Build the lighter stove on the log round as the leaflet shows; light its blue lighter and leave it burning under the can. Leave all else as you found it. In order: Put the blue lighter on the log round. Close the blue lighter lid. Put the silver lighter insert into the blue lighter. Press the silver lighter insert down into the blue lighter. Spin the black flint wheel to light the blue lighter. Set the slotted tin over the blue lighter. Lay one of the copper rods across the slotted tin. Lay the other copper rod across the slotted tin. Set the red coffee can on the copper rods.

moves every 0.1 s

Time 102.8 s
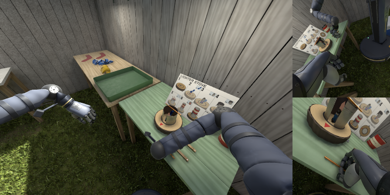C541 R530670311500600501578499563000t518536605i520552606m507544570r490541562l479540556e579588310 L414624328497600500401497513023t515472624i521434625m504434625r488433622l473431610e368562262

Rm500500497l500500498
Rm500500497r500500497l500500498
hold
Rm500500497r500501497l500501498
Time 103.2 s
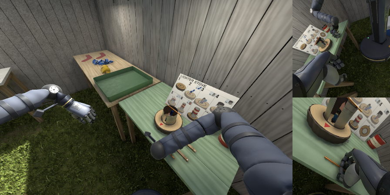C541 R530670311500600501578499563000t518536605i520552606m507544567r491540559l479540554e580588310 L414624328497600500401497513023t515472624i521434625m504434625r488433622l473431610e368562262

hold
Rm500500497l500501498
R500502499m500501498r499501498
R500499499
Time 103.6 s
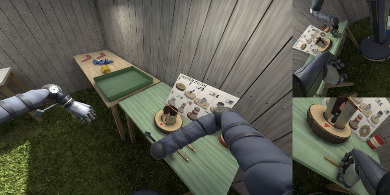C541 R530669311500600501577499563000t518536605i520552607m507544564r490542557l479541552e580588310 L414624328497600500401497513023t515472624i521434625m504434625r488433622l473431610e368562262

R500497499
R500491500t500504499i500495498m500500499r500501499l500501499
R500483500
R500475503e504484504
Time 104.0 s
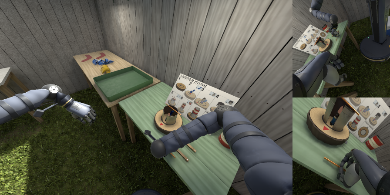C541 R530664310500600500577500563000t518536606i519552608m507545563r490543556l478542551e581586310 L414624328497600500401497513023t515472624i521434625m504434625r488433622l473431610e368562261

R501466507t500505498i501494497e506477505
R502458512e509472504
R503453518e512469502
R503451523e511466501
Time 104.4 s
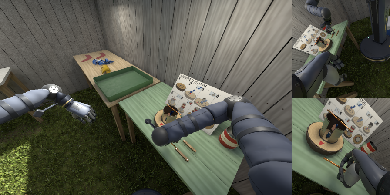C541 R530646317500600501577500563000t517536606i519551608m507545562r490543555l478542551e584575312 L414624328497600500401497513023t515472624i521434625m504434625r488433622l473431610e368562261

R503451526e510464500
R504454528e508459500
R504458530500501500500e505458498
R504467534e503461497
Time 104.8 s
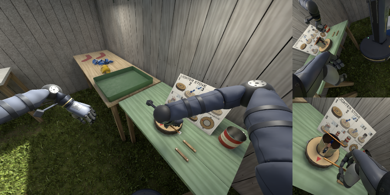C541 R532627329500600500578500563000t517536606i519551608m507545562r490543555l478542551e588558311 L414624328497600500401497513023t515472624i521434625m504434625r488433622l473431610e368562261

R506477540e503473496
R507488544e500487498
R507497547t501505498i502494495e497498501
R506505544e494502503
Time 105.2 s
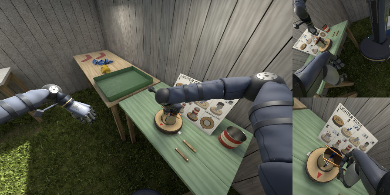C541 R534622349500600500578500562000t518536606i521551608m507545562r490543555l478542551e589550311 L414624328497600500401497513023t515472624i521434625m504434625r488433622l473431610e368562261

R505511534
R503513522
R501513510
R500509503
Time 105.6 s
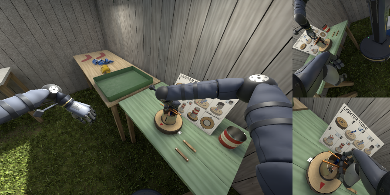C541 R536627357500600500578500563000t518536606i523551607m507545562r490543555l478542551e587553312 L414624328497600500401497513023t515472624i521434625m504434625r488433622l473431610e368562261

R500505500
R500501499500501500500
hold
R500500500
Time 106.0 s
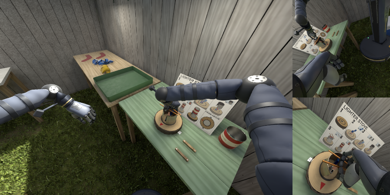C541 R536628357500600500578500562000t518536606i523551607m507545562r490543555l478542551e586554312 L414624328497600500401497513023t515472624i521434625m504434625r488433622l473431610e368562261

hold
hold
hold
R500501500500502500500
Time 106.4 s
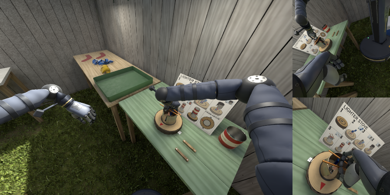C541 R536628357500600500578500562000t518536606i523551607m507545562r490543555l478542551e586554312 L414624328497600500401497513023t515472624i521434625m504434625r488433622l473431610e368562261

R500502500499504499500
R500504500499506498500
R501506500498509498500t502505498i498494496
R501507499498510498500
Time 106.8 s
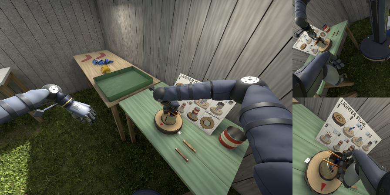C541 R536630357502600498585499553000t518536606i521551608m507545562r490543555l478542551e583555313 L414624328497600500401497513023t515472624i521434625m504434625r488433622l473431610e368562261

R500507499498509498500
R500505500499507499500
R500503500499505499500
R500502499499503499500
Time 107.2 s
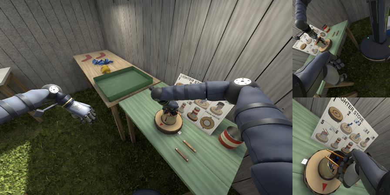C541 R536632357504600495590498544000t519536606i519551608m507545562r490543555l478542551e580558315 L414624328497600500401497513023t515472624i521434625m504434625r488433622l473431610e368562261

hold
R501500500
hold
hold
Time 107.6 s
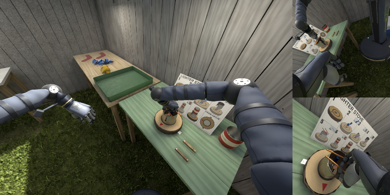C541 R536632357504600495590498544000t519535607i519551608m507545562r490543555l478542551e580558315 L414624328497600500401497513023t515472624i521434625m504434625r488433622l473431610e368562261

hold
R500500500501497501500
R500500500502494501500
R500501500502490501500
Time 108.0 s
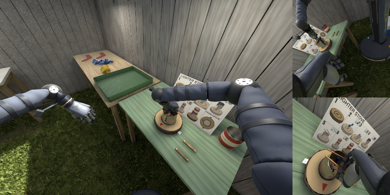C541 R536633357503600497587499550000t519535607i519551608m507545562r490543555l478542551e581558314 L414624328497600500401497513023t515472624i521434625m504434625r488433622l473431610e368562261

R501501500502488501500e510494496
R501501500503487501500
R500501500503487502500
R500501500502489502500
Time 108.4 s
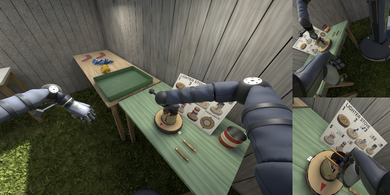C541 R536633357502600501577498564000t519535607i519551608m507545562r490543555l478542551e585556312 L414624328497600500401497513023t515472624i521434625m504434625r488433622l473431610e368562261

R500501500502492501500
hold
R500500500
hold
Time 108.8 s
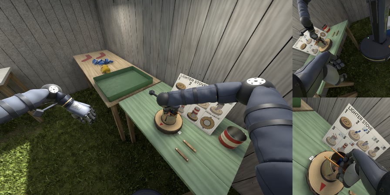C541 R536633357501600503572497569000t519535607i519551608m507545562r490543555l478542551e587556312 L414624328497600500401497513023t515472624i521434625m504434625r488433622l473431610e368562261

hold
Rt499506498
hold
hold
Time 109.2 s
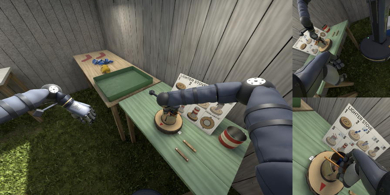C541 R536633357501600503573497569000t519535607i519551608m507545562r490543555l478542551e587556312 L414624328497600500401497513023t515472624i521434625m504434625r488433622l473431610e368562261

R500501500501499501500
R500502500
R501503500502499501500
R501504500502499502500
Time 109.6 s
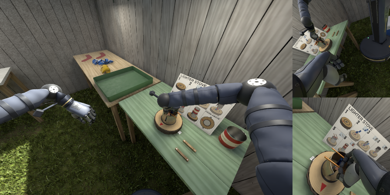C541 R536634357500600505572497570000t518535607i519551608m507545562r490543555l478542551e588556311 L414624328497600500401497513023t515472624i521434625m504434625r488433622l473431610e368562261

R501504499502499502500
R500503500502499501500
hold
hold
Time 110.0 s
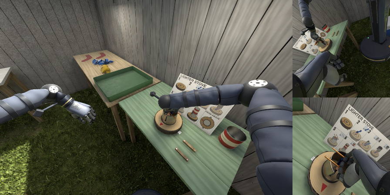C541 R536635358498600507571497570000t518535607i519551608m507545562r490543555l478542551e589557311 L414624328497600500401497513023t515472624i521434625m504434625r488433622l473431610e368562262

hold
Rt500503499i501497498
Rt500500501i500499500
Rt500498500i500501500
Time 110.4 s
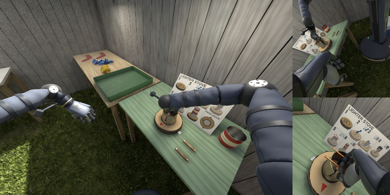C541 R536635358498600507571497570000t518535607i519551608m507545562r490543555l478542551e590557311 L414624328497600500401497513023t515472624i521434625m504434625r488433622l473431610e368562262

Rt500497500i499503500
Rt500495501i499505500
Rt500493501i499510500m500500502r500499502l500499501
Rt499496499i499508500m500499507r500498506l501497503
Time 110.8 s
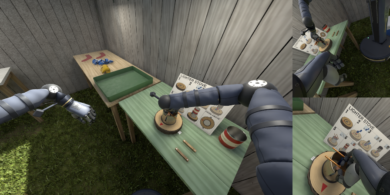C541 R536635357498600507571497570007t518529608i518559608m507545563r490542556l478541551e589557311 L414624328497600500401497513023t515472624i521434625m504434625r488433622l473431610e368562261

Rt499501499m500498508r500499505l500499504
R500496499m500499507r500499503l500499503
R500490500t500503500m500500505r500499505l500499506
R501480500m500501504r500499505e502486498
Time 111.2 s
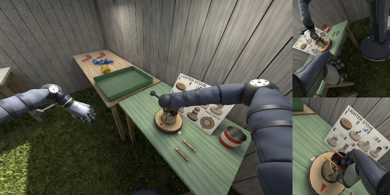C541 R536633357498600507571497570006t518531607i518562608m507543572r490540561l478540556e590556311 L414624328497600500401497513023t515472624i521434625m504434625r488433622l473431610e368562261

R500470500
R500469500
R500476499r500500501
R501486500
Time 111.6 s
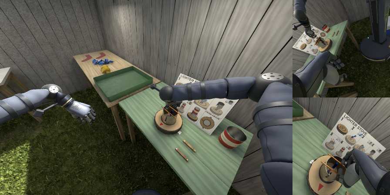C541 R536621357498600507571497571006t518532607i518562608m507544574r490540566l478539559e592550309 L414624328497600500401497513023t515472624i521434625m504434625r488433622l473431610e368562262

R500494501l501500500
hold
hold
hold
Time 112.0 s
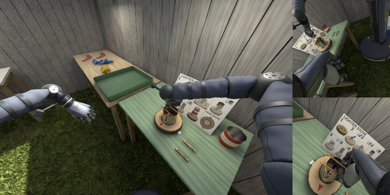C541 R536620357498600507571497570006t518532607i518562608m507544574r490540566l479539559e592549309 L414624328497600500401497513023t515472624i521434625m504434625r488433622l473431610e368562261

Rt500499501i500501502m499500501
Rt500494507i499509511m499501511r500499505l500500501
Rt501480517i498525518m498510532r499501525l501498514
Rt499465516i501537514m498539547r496527550l499510538
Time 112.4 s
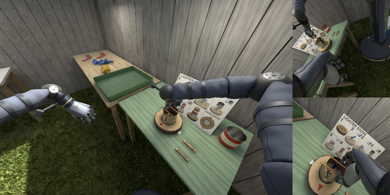C541 R536620357498600507571497570028t518520619i516580624m505547596r490538581l480537567e592549309 L414624328497600500401497513023t515472624i521434625m504434625r488433622l473431610e368562261

Rt498465509i503530505m498559538r497558550l493541547
Rt498476501i505517499m499553519r498559530l491562530
Rt498488498i503506498m500526502r500543506l494553507
Rm500510500r501517498l498529494
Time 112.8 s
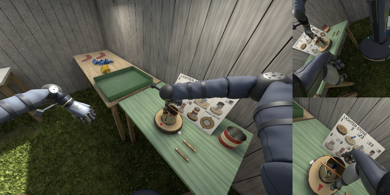C541 R536620357498600507571497571096t516490624i520602625m504603625r487598623l471593608e592549309 L414624328497600500401497513023t515472624i521434625m504434625r488433622l473431610e368562261

Rt499497499r500509499l501511495
Rt499505501i501500500m500496500r500499500l501496502
R505500498500499500500t500516502i500492500m500488500r500489500l501494503
R511500495499498500500t500517502i500491500r500489500l500494503
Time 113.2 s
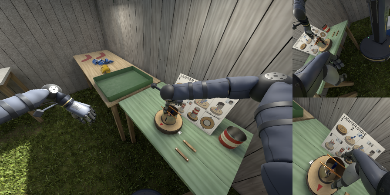C541 R538620357498600507570497571084t515498625i521596627m504597625r487598622l473597606e593549308 L414624328497600500401497513023t515472624i521434625m504434625r488433622l473431610e368562261

R522500489498496501500t500513500i500492499m500488500r500489499l500492503
R533500484498494502500t500509499i500492499m500488500r500489500l500491503e536498476
R542500480497492502500t500510500i500490500m500488500r500488500l500490502e545498466
R547500478496491502500t500513500i500489500m500488500r500488500l500486501e548503458
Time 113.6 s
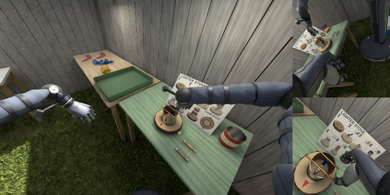C541 R552621350495600502563501578057t515511624i521585626m504583625r487584622l472586609e607549299 L414624328497600500401497513023t515472624i521434625m504434625r488433622l473431610e368562261

R549502477496491502500t500512500i500488500m500488500r500488500l500488500e549506450
R549503477496491502500t500509500i500489500m500490500r500490500l500491500e544508446
R549504477496491501500t500502500i500497500m500498500r500494500l500497500
R549505477496491501500t500498500i500498500m500498500r500498500
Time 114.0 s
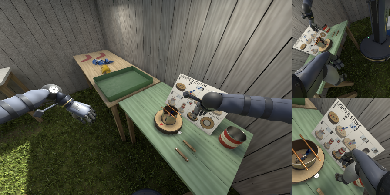C541 R574622340493600496552507585038t515521625i521574626m504574625r488573622l472575609e626553276 L414624328497600500401497513023t515472624i521434625m504434625r488433622l473431610e368562261

R548507477496491501500t500501500i500497500r500499500l500499500
R548507478496491501500t501510498i500492499m500495499r500499500
R549507480496491501500t500502500i500498500m500499500
R549507483496491501500
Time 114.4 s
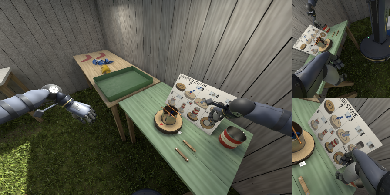C541 R595625331492599489539513591030t516525624i521570625m504571625r488572622l472574609e635561250 L414624328497600500401497513023t515472624i521434625m504434625r488433622l473431610e368562261

R549507490496491500500
R550507498496491500500t500499500
R551507506496491500500e499506491
R551507513496491500500e500502503
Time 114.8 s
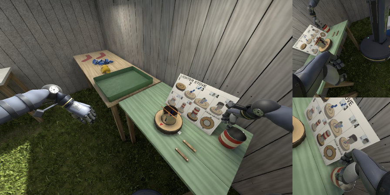C541 R617628331493598482527519594034t515523624i521571626m504572625r488572622l472574609e637565239 L414624328497600500401497513023t515472624i521434625m504434625r488433622l473431610e368562262

R548506515496491500500
R543506513496492499500
R532504510498495499500
R520502506499497499500
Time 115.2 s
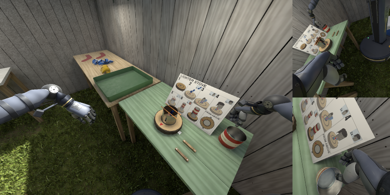C541 R633630335495597477518524595034t515523624i521572626m504572625r488572622l472574609e636563244 L414624328497600500401497513023t515472624i521434625m504434625r488433622l473431610e368562261

R509501503500498499500
R503500501
R500500499500500500500
hold
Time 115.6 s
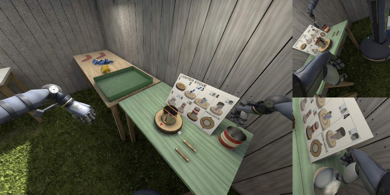C541 R635630336496597476516524596034t515523624i521572626m504572625r488572622l472574609e636563245 L414624328497600500401497513023t515472624i521434625m504434625r488433622l473431610e368562261

hold
hold
R501505499500502500500
R501511497500504500500
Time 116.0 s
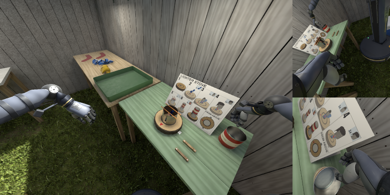C541 R635632336495597476518524595034t515523624i521572626m504572625r488572622l472574609e636563245 L414624328497600500401497513023t515472624i521434625m504434625r488433622l473431610e368562261

R502517495500505500500
R503522495500506500500
R502522496500505500500
R501519498
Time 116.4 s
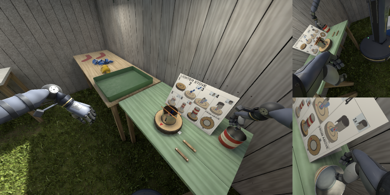C541 R636641334493597477525524594034t515523624i521572626m504572625r488572622l472574609e636563246 L414624328497600500401497513023t515472624i521434625m504434625r488433622l473431610e368562261

R500517500
R499516500
R500512500
R501509499
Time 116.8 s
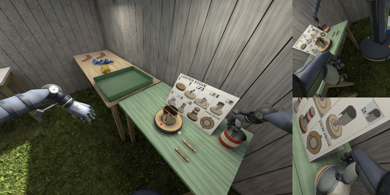C541 R636647334494597477525524594034t515523624i521572626m504572625r488572622l472574609e636563248 L414624328497600500401497513023t515472624i521434625m504434625r488433622l473431610e368562261

R500504500
hold
hold
Rt500503500i500495500m500496500r500496500l500496500
